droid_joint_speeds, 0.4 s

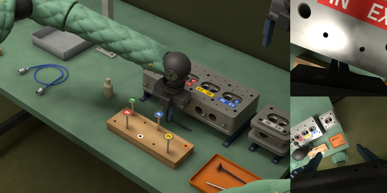R joints 112 32 -91 80 -74 103 -131, 871 -157 425, 0 0 -100, 0 -100 0, 110. L joints 97 37 -109 98 -92 79 79, 819 174 29, 3 12 -99, 33 -94 -10, 6. Torso joints 635. Camera 31 -675 1040, 49 60 -63, 78 -62 2

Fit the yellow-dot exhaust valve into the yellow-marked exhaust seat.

[0.00, 0.00, 0.00, 0.00, 0.00, 0.00, 0.00, 0.00, 0.00, 0.07, 0.00, 0.04, -0.01, 0.00, -0.03, 0.95, 0.000]
